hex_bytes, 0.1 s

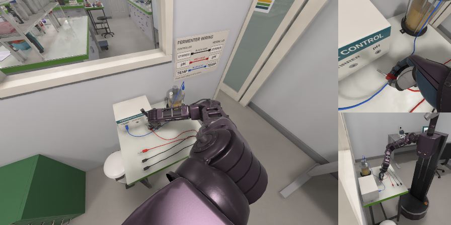R -125 640 393, -54 83 -14, 55 48 68, 9, tips 13 29 104, 20 51 105, 5 51 105, -8 35 47, -18 35 43. Base. Head -48 51. Camera 702, 0 77 63, 100 0 0

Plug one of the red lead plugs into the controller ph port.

7FC8277FA83685A939FFF800800800800800800800800800800800800800800800800800800800800
